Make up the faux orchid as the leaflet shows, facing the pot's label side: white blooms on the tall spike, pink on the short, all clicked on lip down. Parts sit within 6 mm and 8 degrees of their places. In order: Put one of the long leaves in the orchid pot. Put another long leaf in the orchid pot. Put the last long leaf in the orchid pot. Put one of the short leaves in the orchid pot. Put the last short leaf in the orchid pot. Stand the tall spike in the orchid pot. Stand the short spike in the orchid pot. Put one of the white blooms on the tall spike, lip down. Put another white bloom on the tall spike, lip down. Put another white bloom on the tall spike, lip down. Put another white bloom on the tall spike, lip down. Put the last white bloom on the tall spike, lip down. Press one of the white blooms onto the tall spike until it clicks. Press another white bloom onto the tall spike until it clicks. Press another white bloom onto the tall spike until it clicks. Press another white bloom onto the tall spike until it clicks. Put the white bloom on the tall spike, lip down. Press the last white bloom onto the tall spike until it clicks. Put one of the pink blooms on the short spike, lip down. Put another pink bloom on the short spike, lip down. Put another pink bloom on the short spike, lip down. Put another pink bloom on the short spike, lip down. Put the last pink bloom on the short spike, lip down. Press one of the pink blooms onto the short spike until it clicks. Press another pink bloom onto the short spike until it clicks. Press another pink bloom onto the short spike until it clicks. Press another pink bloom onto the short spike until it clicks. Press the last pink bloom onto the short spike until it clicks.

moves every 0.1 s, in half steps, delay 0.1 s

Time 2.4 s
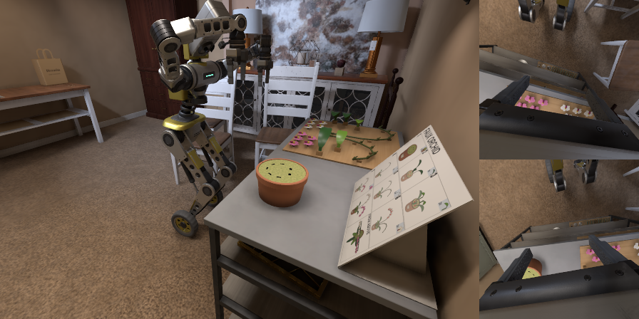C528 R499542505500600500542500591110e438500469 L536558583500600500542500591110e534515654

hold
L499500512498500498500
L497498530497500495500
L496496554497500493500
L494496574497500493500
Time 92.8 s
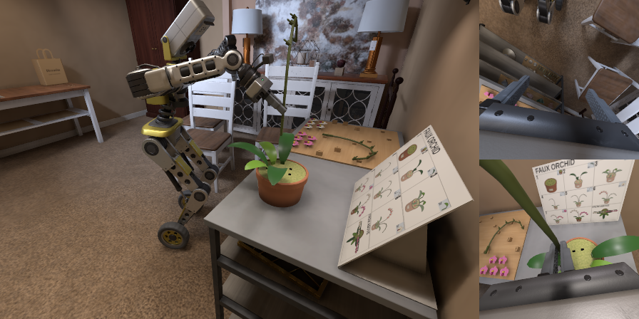C528 R538554423575564481471506404007e426534433 L495556622514599498514500599110e460529683

R506522499500498500500
R502512498
R500504500
hold
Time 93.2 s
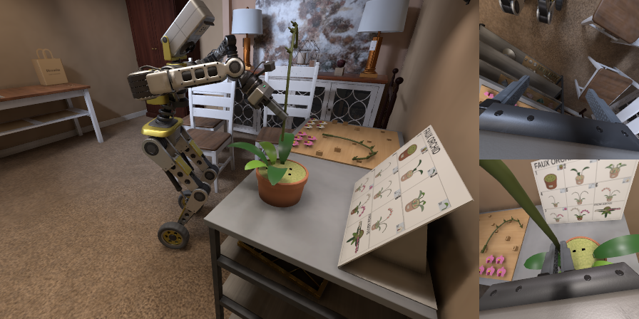C528 R539557423575564482472506404007e426534433 L495556622514599498514500599110e460529683

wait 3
R502500500
hold
R502500500
hold
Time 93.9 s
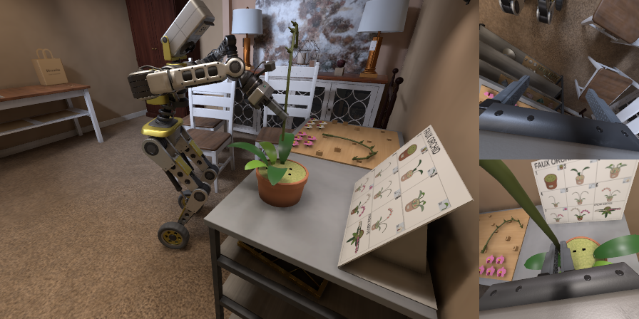C528 R539557423575564482472506404007e427534433 L495556622514599498514500599110e460529683

hold
R514508483
R526522467502502500500
R534546456
R532566458
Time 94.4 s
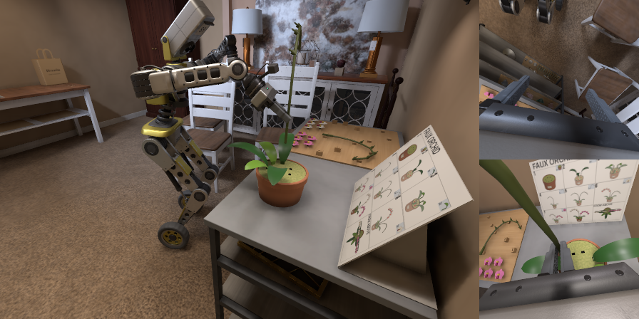C528 R543561419574564482471507404007e431534434 L496556622514599498514500599110e460529683

R521574472
R509570488
R501558496
R500544500
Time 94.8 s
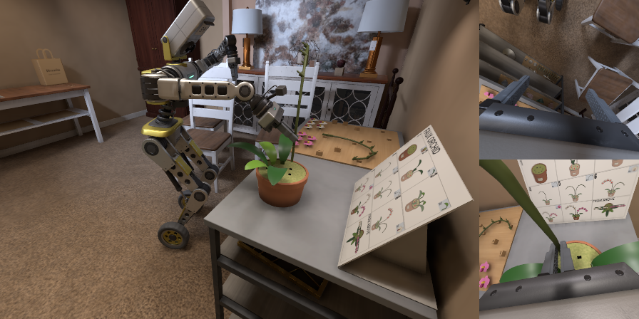C528 R547576414574564482471506404007e434537434 L495556622514599498514500599110e460529683

R500530500
R500518500
R500510500500500500500
Re504492501
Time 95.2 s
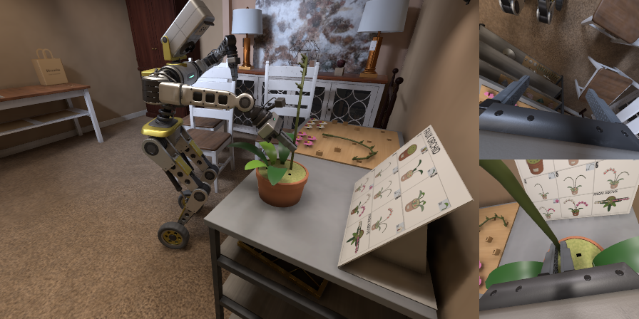C528 R546581414574564482471506404007e435538434 L495556622514599498514500599110e460529683

hold
hold
hold
R500516500
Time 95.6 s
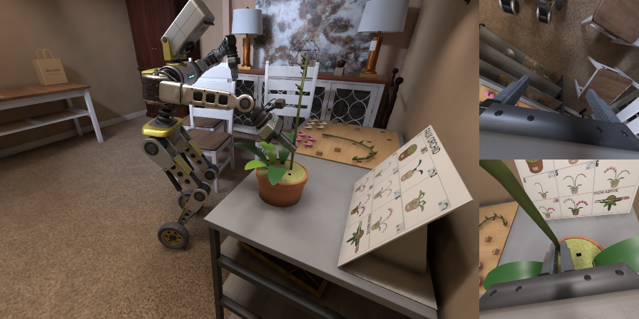C528 R546581414574565482471506404007e435537434 L495556622514599498514500599110e460529683

R500532500
R500540500
R500536500
R500528500
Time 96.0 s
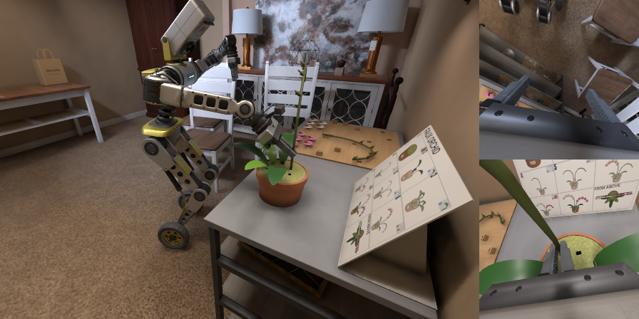C528 R546589414574564482471506404007e436539434 L495556622514599498514500599110e460529683

R500520500
hold
hold
hold
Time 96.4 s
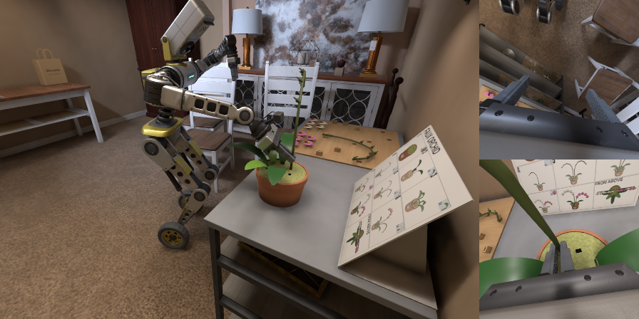C528 R546591414574564482471506404007e436540434 L495556622514599498514500599110e460529683

R502504500500500500512
hold
hold
R498500500
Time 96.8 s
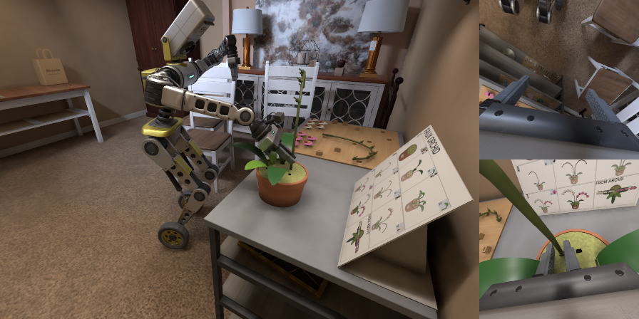C528 R547591414574564482471506404019e436540434 L496556622514599498514500599110e460529683

hold
hold
hold
R483484504
R463466510502500502511
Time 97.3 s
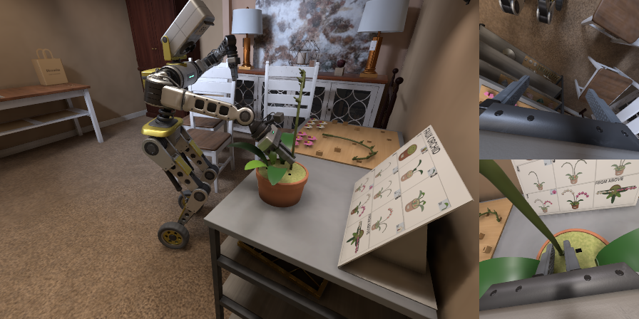C528 R545590414574564482471506404019e434540434 L496556622514599498514500599110e460529683

R447448519509502506500
R440438532516504510500
R440432546521504515500
R446426560526506520500
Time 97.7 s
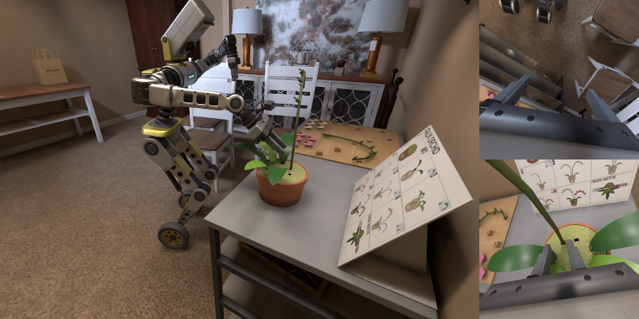C528 R535580419571569485469512406030e423539432 L495556622514599498514500599110e460529683

R451424571528508523500
R454424576529510525500
R454426576529510527500
R454426578527510527500
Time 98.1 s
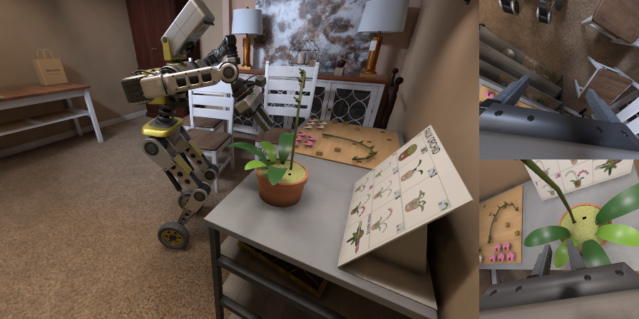C528 R524564434558581497460525412030e423535432 L495556622514599498514500599110e460529683

R452424577527512527500e519462508
R450422575527512527500
R447422572527512527500
R445422570527510527500
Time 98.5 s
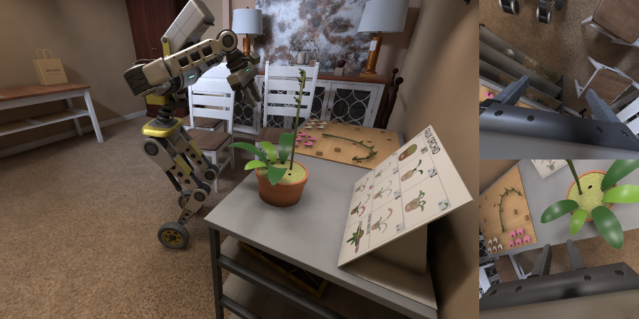C528 R514548449543590509447533421030e427528434 L495556622514599498514500599110e460529683

R442420567527510527500
R440418565527510527500
R439416560525508526500
R438416558525508526500
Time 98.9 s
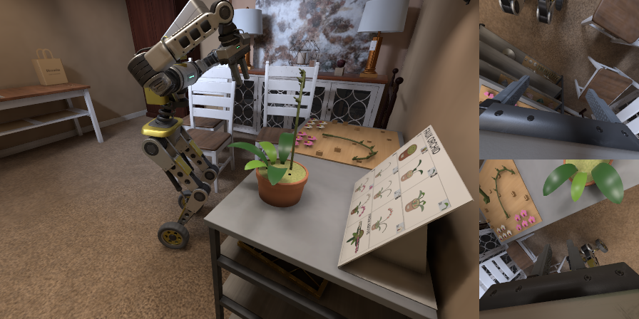C528 R500529464526593525434536434030e430520437 L495556622514599498514500599110e460529683

R436414555523508526500e508454518
R435414551523508528500e499446522
R443424543521506527500e481432529
R456440533517506524500e468428534
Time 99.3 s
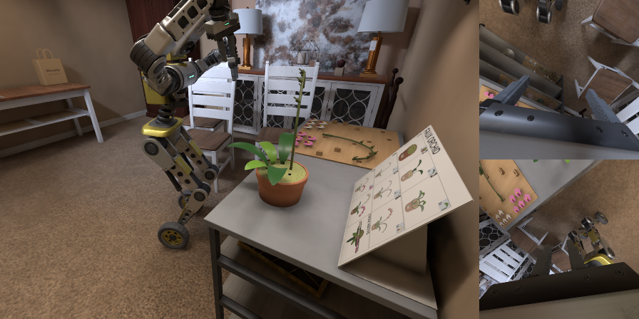C528 R489513474512592538425533443030e429509441 L495556622514599498514500599110e460529683

R471460520513506517500e469442528
R484480509508504512500e481466520
Re493484511
hold
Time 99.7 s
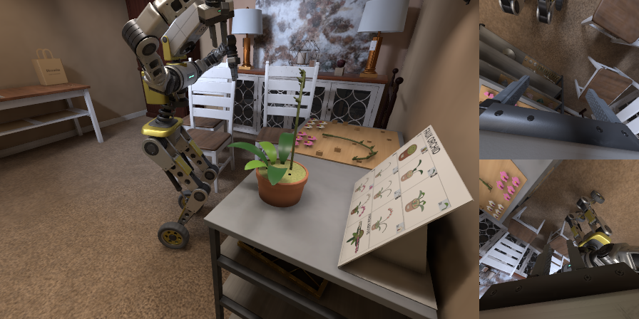C528 R483506478503589545420529448030e425501446 L495556622514599498514500599110e460529683

hold
R500500500
B501500501
B506500509
B516500524
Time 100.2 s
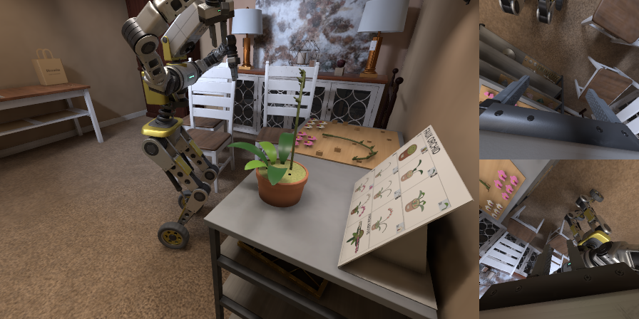C528 R484506478503589545420529448030e427501446 L496556622514599498513500599110e460529683

B528501541
R508502502 L503502503 B537502555
L502502502 B543503564
B546503569
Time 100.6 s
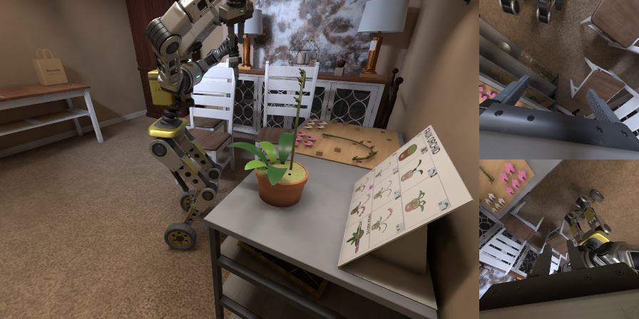C528 R511506489496589545429529436030e459500449 L500556634514599500498500600110e455529689

R500500502 B546503568
R500500502 B542502563
B535502553
R496498499 B525501539
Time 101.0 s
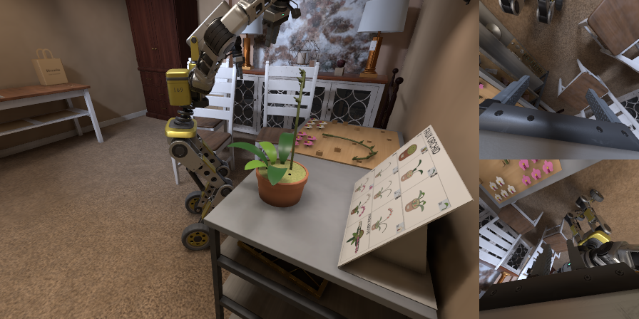C528 R539506507488589543441528424030e497500459 L504556647513599502481500598110e449529694

B514501522
L498498498 B507500509
R497498495 B512500507
B525500513
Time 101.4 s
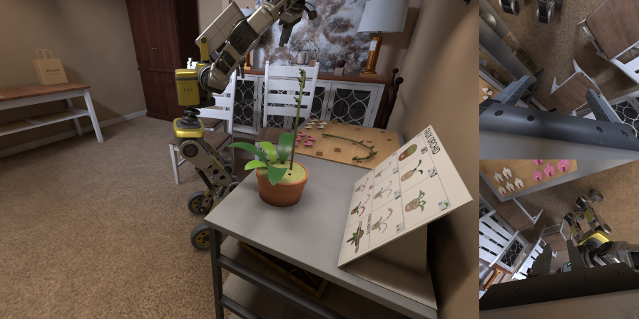C528 R547506514485589542446529421030e507500463 L504556652513599503475500597110e448529695

B540501522
B551501529
R502502502 B559502534
B561502535
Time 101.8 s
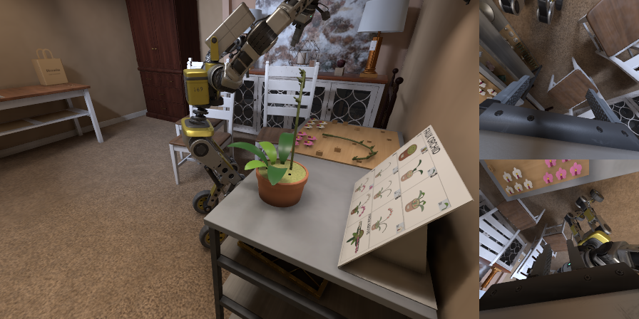C528 R568506526483589541451529418030e534501474 L515556660513599504468500595110e457529701

B560502534
B554501531
B545501526
B532501519
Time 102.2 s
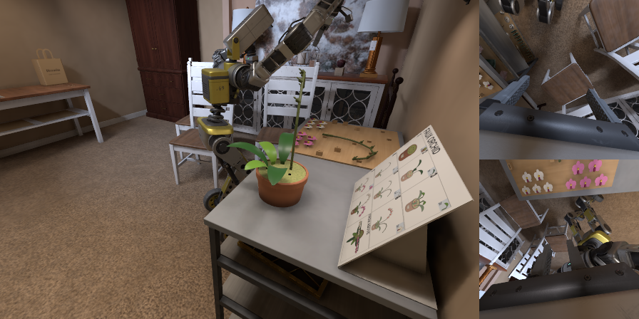C528 R597506547478589539460528413030e565501489 L530556675512599506458500591110e467529708

B518500511
hold
hold
hold
